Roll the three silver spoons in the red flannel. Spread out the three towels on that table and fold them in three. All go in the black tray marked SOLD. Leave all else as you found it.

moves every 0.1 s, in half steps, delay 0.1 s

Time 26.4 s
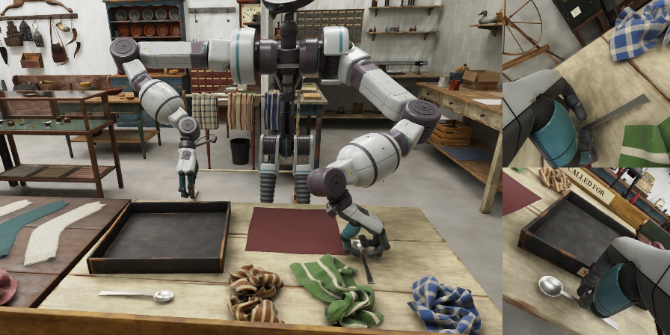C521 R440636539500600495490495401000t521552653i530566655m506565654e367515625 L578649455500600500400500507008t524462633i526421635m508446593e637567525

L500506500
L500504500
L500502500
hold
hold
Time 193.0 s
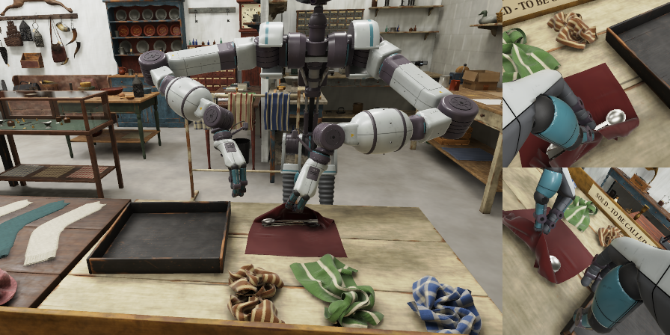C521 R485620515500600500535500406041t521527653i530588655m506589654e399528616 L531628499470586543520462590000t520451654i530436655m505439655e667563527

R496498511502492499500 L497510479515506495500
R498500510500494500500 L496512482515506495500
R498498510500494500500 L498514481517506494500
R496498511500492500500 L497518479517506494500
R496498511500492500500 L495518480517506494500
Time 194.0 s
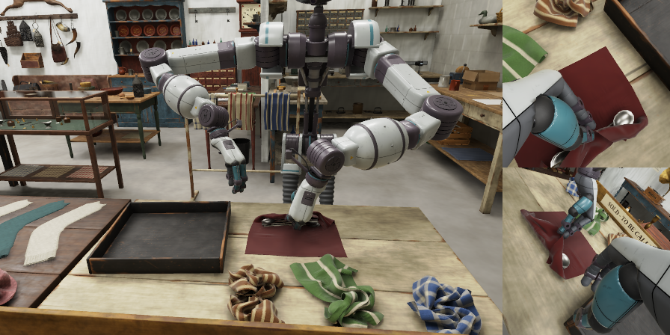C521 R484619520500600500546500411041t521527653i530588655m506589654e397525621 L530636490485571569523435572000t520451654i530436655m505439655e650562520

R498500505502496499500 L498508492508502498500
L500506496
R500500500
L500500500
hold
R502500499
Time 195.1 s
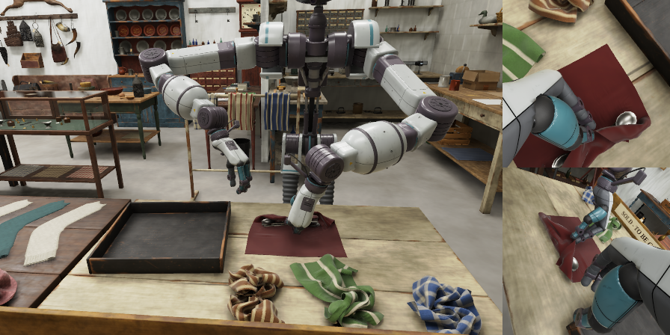C521 R487620520500600500560500420041t521527653i530588655m506589654e398525620 L530637489486568572523432569000t520451654i530436655m505439655e646563519

R531508496500468500500e507500463
R533508495500464500500
R533510495500462500500
R534512497502462499500
R534510497502462499500
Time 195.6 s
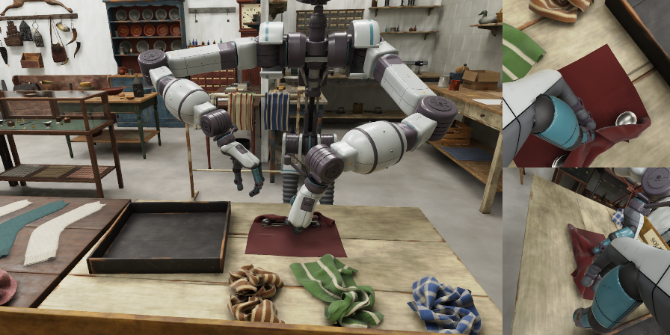C521 R495622519499600500583501444041t521527653i530588655m506589654e400527609 L530637489486568572523431569000t520451654i530436655m505439655e646563519

R533510495500464500500
R533512495499466498500
R531512496502468499500
R529512495502470499500
R526514494500474500500e517508458
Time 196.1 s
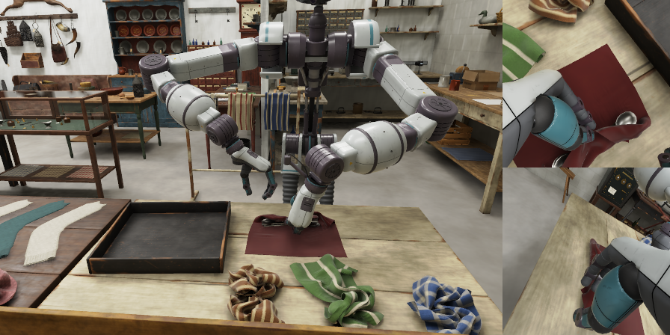C521 R504625518500600501596500474041t521527653i530588655m506589654e404531597 L530637489486568572523432569000t520451654i530436655m505439655e646563519

R522516496500478500500
R520516495500482500500
R520518495500484500500
R519520493500484500500
R519524493500486500500
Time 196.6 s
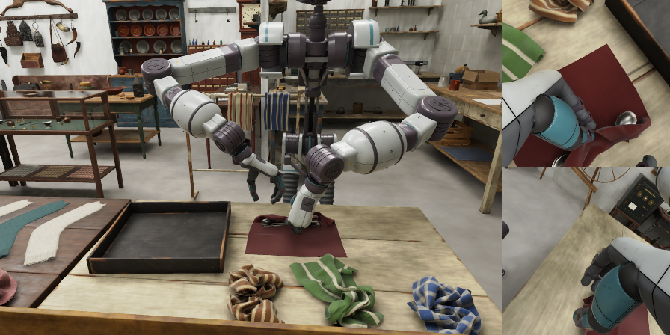C521 R510630516500600500600500493041t521527653i530588655m506589654e409534587 L530637489486568572523432569000t520451654i530436655m505439655e646563519

R516526492500488500500
R514526493500488500500
R510524493500492500500
R506522495500496500500
R503520496
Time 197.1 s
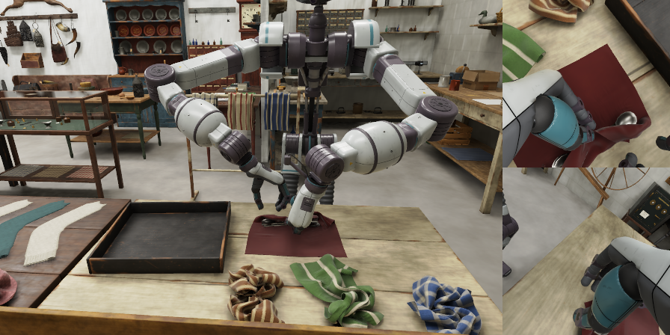C521 R514637514500600501600500503041t521527653i530588655m506589654e413539581 L530637489486568572523432569000t520451654i530436655m505439655e646563519

R501518497
R501518497e505502491
R501516497
R501516497
R499514498
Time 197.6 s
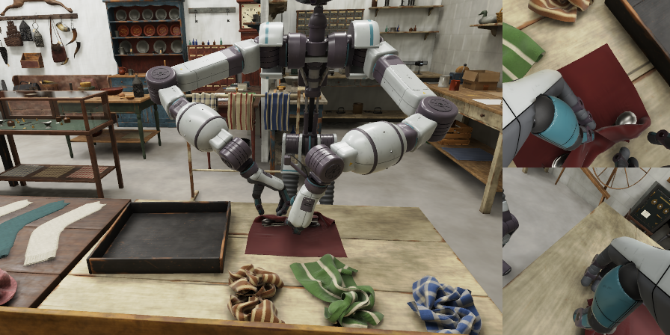C521 R514641513500600500600500503041t521527653i530588655m506589654e415541578 L530637489486568572523431569000t520451654i530436655m505439655e646563519

R499512498
R500510500
hold
R500502500
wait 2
R501502497t500504500i500496500m500497500
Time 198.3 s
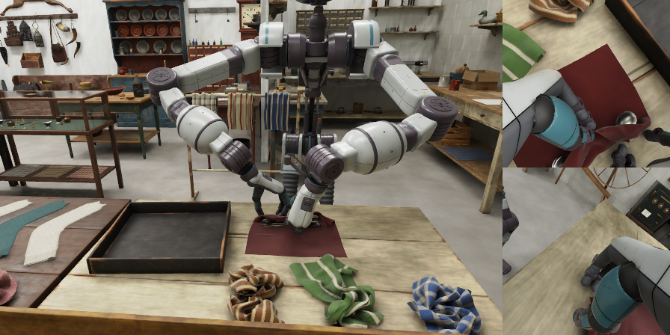C521 R514644513500600500600500503041t521527653i530588655m506589654e415542578 L530637489486568572523432569000t520451654i530436655m505439655e646563519

R500502496t500505500i500495500m500495500
R501502493t500505500i500495500
R500502491t500505500i500495500m500495500
Rt500505500i500495500m500495500
R500502496t499505500i500495500m500495500
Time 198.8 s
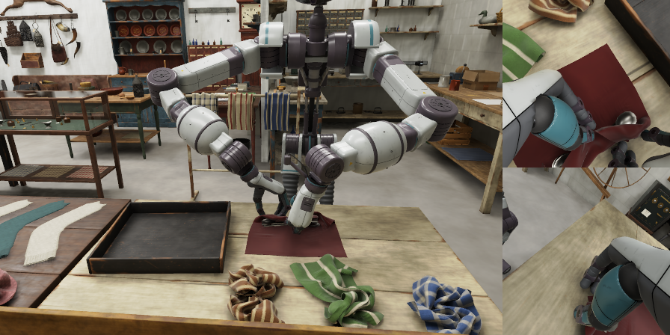C521 R514644512500600500600500503029t522533653i530582655m506583654e416543577 L530637489486568572523432569000t520451654i530436655m505439655e646563519

Rt499505500i500494500m500495500
Rt499505500i500494500m500495500
Rt499506500i500494500m500495500
Rt499506500i500494500m500495500
R500504500t499507499i500494500m500495500
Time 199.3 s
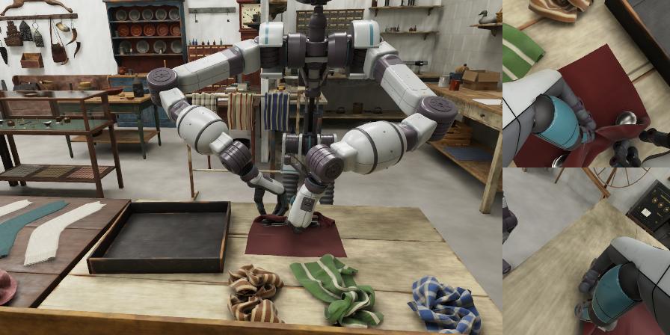C521 R514644511499600500600501503016t522537654i530573655m506575654e416543577 L530637489486568572523432569000t520451654i530436655m505439655e646563519

Rt500508499i500494500m500495500
Rt500508499i500494500m500495500
Ri500494500m500495500
Rt500505500i500493499m500495500
Rt500504500m500495500
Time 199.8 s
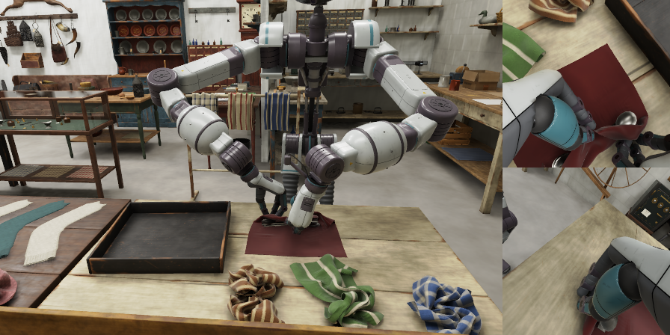C521 R515644511500600500600500503000t522546653i530565656m506567655e416543577 L530637489486568572523431569000t520451654i530436655m505439655e647563519

Rt500505500m500495500
Rt500506500m500495500
Rt500506500
Rt500504499m500499499
Rt500509497i499493497m500497498
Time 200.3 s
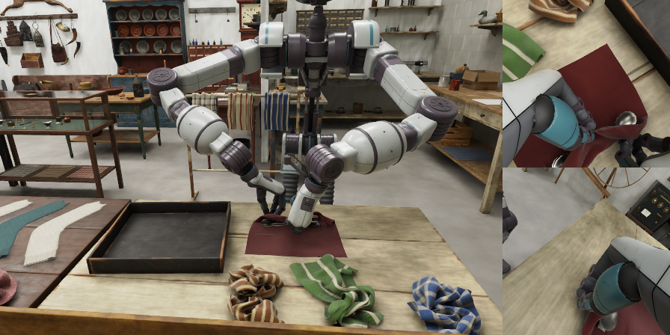C521 R514644511500600500600500503000t522549655i530564655m506562655e416543577 L530637489486568572523432569000t520451654i530436655m505439655e646563519

Rt501513495i499490496m500495497
R500504500t501516495i499489496
hold
hold
R499498503
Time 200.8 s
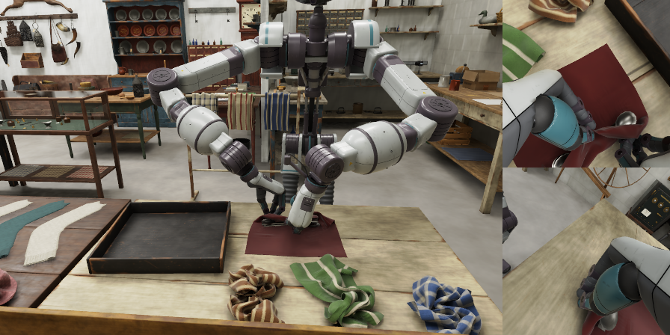C521 R514644511499600500600501503000t522550654i530563655m505560654e416543577 L530637489486568572523432569000t520451654i530436655m505439655e646563519

R497494504
R495488504
R494482505
R494482505
R493484503
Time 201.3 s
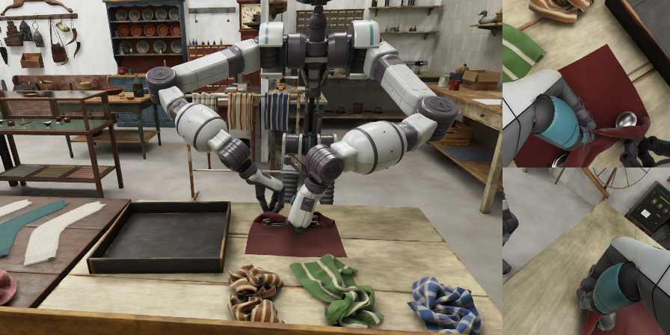C521 R513641512500600500600500503000t522551654i530563655m505561654e415541579 L530637489486568572523432569000t520451654i530436655m505439655e647563519

R491484500502500499500
R488484497504502500500
R484486494509502500500
R481486494511504499500
R483486493513504498500e501490493
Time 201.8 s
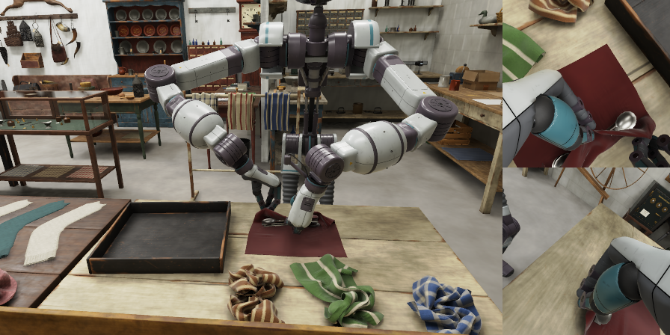C521 R510637512500600503600500502000t522551654i530563655m505561654e413540580 L530637489486568572523432569000t520451654i530436655m505439655e647563519

R482488491513504500500
R485490492512504501500m501495498
R488490494509504500500
R495494498
hold
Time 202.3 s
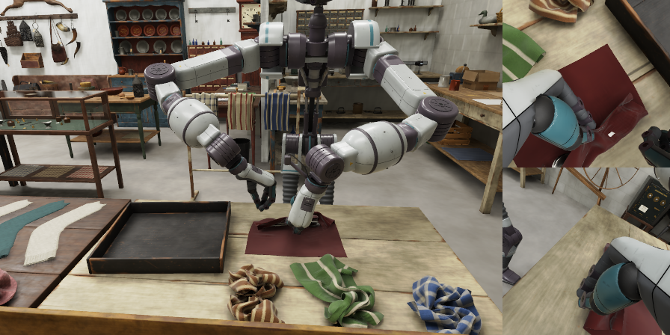C521 R506633511501599514600499498000t521551654i530564655m506559654e414538579 L530637489486568572523432569000t520451654i530436655m505439655e647563519

Rt500500499i500498499m500504500
Ri500501499m500505500
hold
Rt501506498i499497498m500501500
Rt501507499
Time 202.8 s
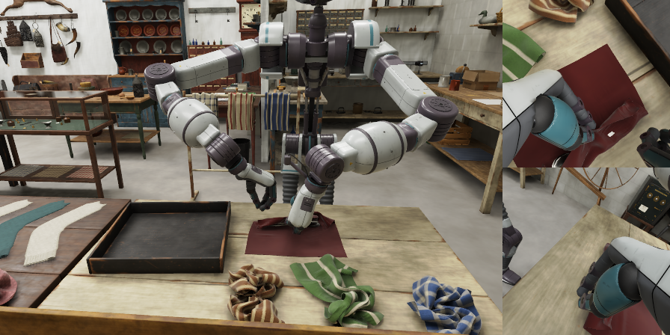C521 R506633511501599514600499498000t521550653i530565655m506563654e414538579 L530637489486568572523432569000t520451654i530436655m505439655e647563519

Rt501505499i500496499
hold
R496498495t501499500i500501500m500504501 L500502500t502493497i499505498m500499499
R491496491497502499500t501489500i500512501m500513501 L500504500t501505499i500492500m500488500
R488492488496502500500t501485500i500515501m500514500 L499506498t501515500i500488499m500483500
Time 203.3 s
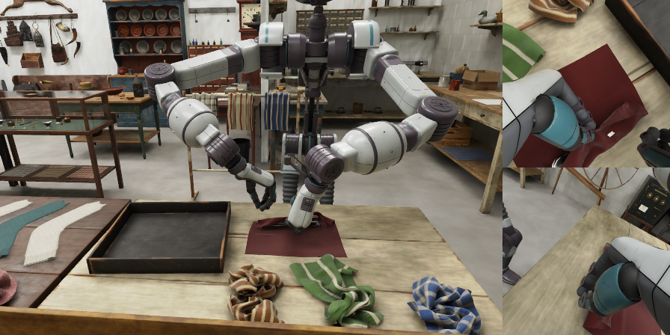C521 R506633510501599514600499498000t521551653i530566655m506565654e414538579 L530637489486568572523432569000t520451653i530436655m505438654e647563519

R487492486496502502500t500483500i500517500m500514500 L499506498t501517500i500481499m501486499
R485490483496502502500i500509499m500510500 L500506500t500514500i500484499m500487500
R485490483496504500500 Lt500506500i500491500
R484488481494504501500 Lm500495501
R482488482494502501500 L500500500
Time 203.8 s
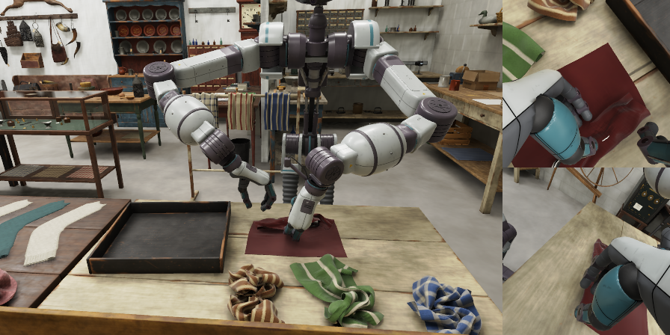C521 R502630506501599510600499495030t521533653i530583655m505583655e412537580 L530639489486568572523431569031t521468653i530416654m506417654e646564519

R481488480496502500500
R481488480496504500500
R483488479494504501500
R483488479
R484490481496502502500e498488501
